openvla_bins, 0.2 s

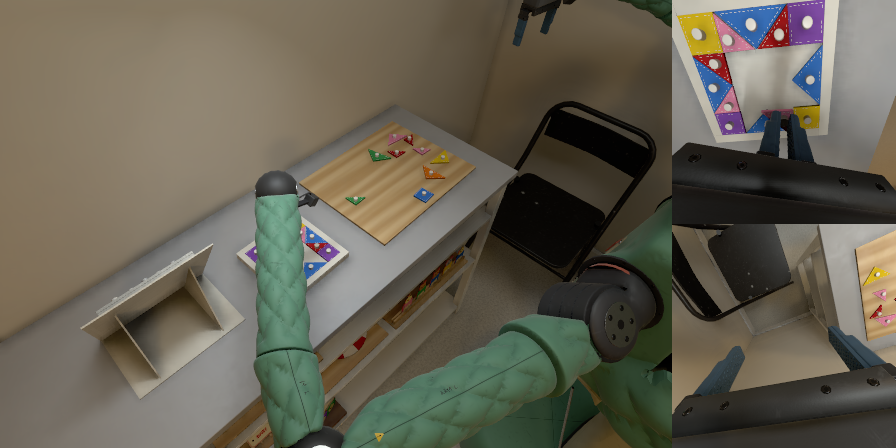R 552 -535 1275, 1 66 75, -81 44 -38, 110. L -117 75 1057, 1 66 75, 46 66 -59, 10. Camera 912, -1 -66 -75

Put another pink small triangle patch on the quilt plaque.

128 128 128 128 128 128 255 123 137 130 128 125 124 20
